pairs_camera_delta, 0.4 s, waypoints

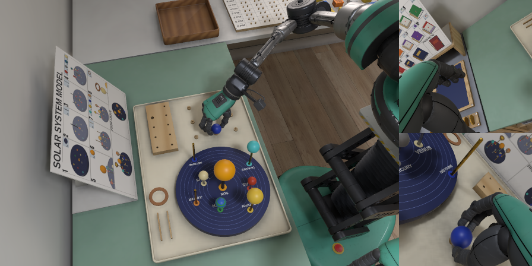R 55 -17 1047, 2 54 84, -89 38 -23, 29, tips 15 25 124, 24 69 125, 6 69 125, -10 40 62, -21 40 56. L 304 226 552, 1 54 84, 94 -30 18, 96, tips 15 12 123, 21 -106 124, 4 -106 125, -12 -107 122, -28 -104 102. Base. Camera 911, -2 -54 -84

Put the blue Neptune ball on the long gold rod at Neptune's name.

R: position x=-6 y=-12 z=-34 rotation rx=+0.0 ry=-0.1 rz=-0.2 grip=-15 thumb thumb_x=+1 thumb_y=+8 thumb_z=-2 index index_x=+0 index_y=-4 index_z=-1 middle middle_x=+0 middle_y=-3 middle_z=-1 ring ring_x=+0 ring_y=+0 ring_z=-2 little little_x=+0 little_y=+0 little_z=-2 | L: position x=+0 y=+0 z=+0 | base forward=+0 left=+0 turn_left=+0.0
